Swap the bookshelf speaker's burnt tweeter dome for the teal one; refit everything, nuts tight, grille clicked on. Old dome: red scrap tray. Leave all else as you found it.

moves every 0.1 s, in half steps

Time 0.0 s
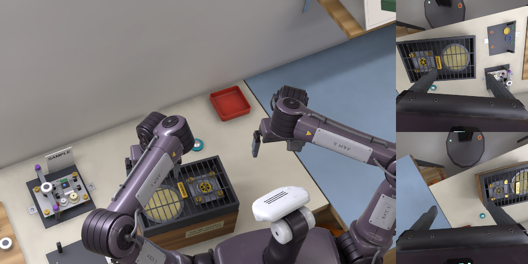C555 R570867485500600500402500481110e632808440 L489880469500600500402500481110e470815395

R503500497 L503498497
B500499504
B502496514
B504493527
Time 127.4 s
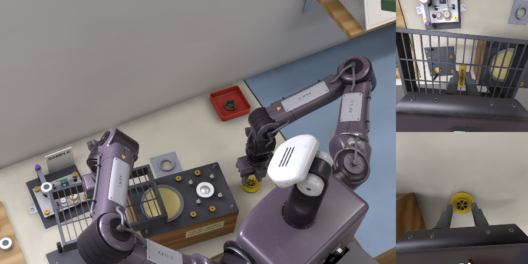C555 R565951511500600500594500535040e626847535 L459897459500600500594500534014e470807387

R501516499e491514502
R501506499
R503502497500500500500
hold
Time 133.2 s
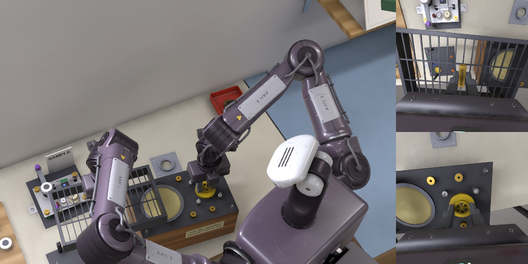C555 R527915484500600500594500534032e583819524 L459897459500600500594500534014e470807387

hold
hold
hold
hold
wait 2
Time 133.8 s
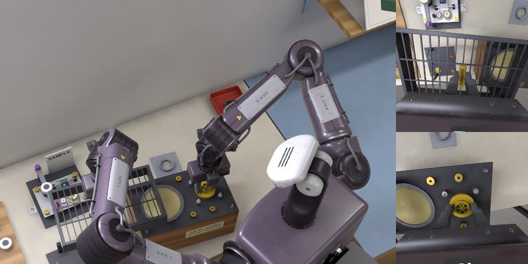C555 R526916484500600500594500534040e583819524 L459898459500600500594500534014e470807387

R503496497
R503484497e503488495
R501470501
R495464515
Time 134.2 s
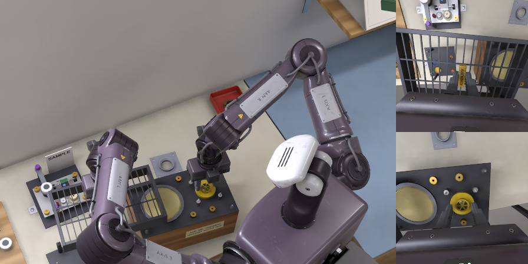C555 R526911484500600500594500534040e584817523 L459897459500600500594500534014e470807387

R481468533500500500515
R464480559
R450494579
R445500589e479502492
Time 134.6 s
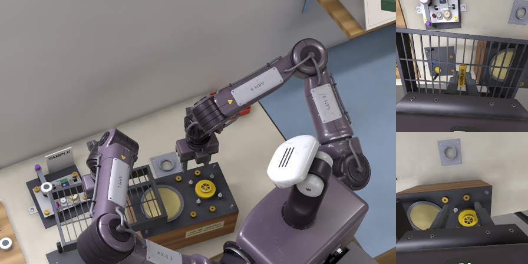C555 R517908499501600499594500534055e585816522 L459897459500600500594500534014e470807387

R445502589
R445510586
R448524583
R455546575
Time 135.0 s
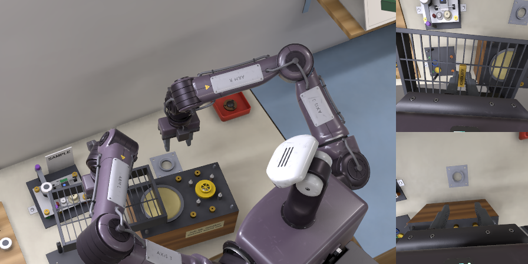C555 R504912518501600499594500534055e577819520 L459897459500600500594500534014e470807386

R464568562
R475588541
R486600523
R497602508e470558500
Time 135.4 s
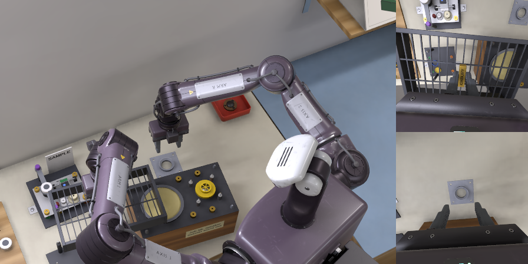C555 R498932527501600499594499534055e568831520 L459898459500600500594500534014e470807386

R503594500e477560502
R504570496e486560505
R506544498
R504520499
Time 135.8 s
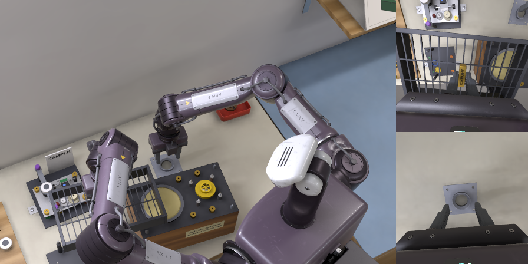C555 R499946527500600500594500534055e566841521 L459897459500600500594500534014e470807386

hold
hold
hold
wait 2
R503506500
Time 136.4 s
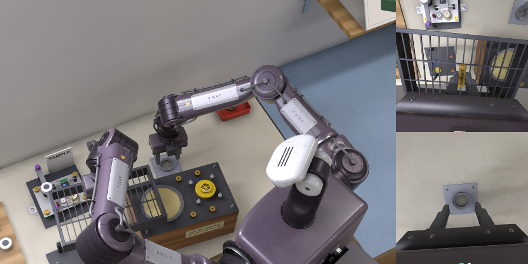C555 R498946526500600500594500534055e566842521 L459898459500600500594500534014e470807386

R501516501
R503526500
R503532500
R503528500
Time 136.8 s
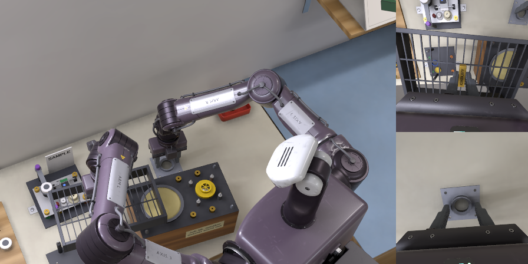C555 R498953527500600500594500534055e564845520 L459898459500600500594500534014e470807386

R503516500
R503506497
hold
hold
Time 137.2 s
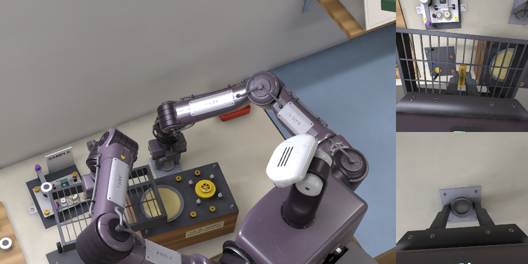C555 R498954527500600500594500534055e564847520 L459897459500600500594500534014e470807386

R504498499500500500493
hold
hold
hold
R503498500501500501493
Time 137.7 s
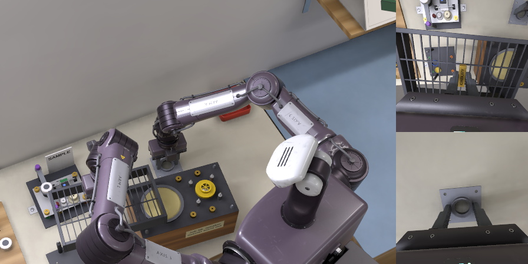C555 R498954527501600500594500534049e564847520 L459898459500600500594500534014e470807386

hold
hold
hold
R504484499
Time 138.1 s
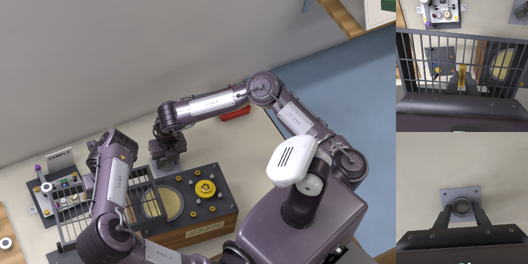C555 R498954527500600500594500534048e564847520 L459898459500600500594500534014e470807386

R504466499
R503438500
R506416498
R506402498
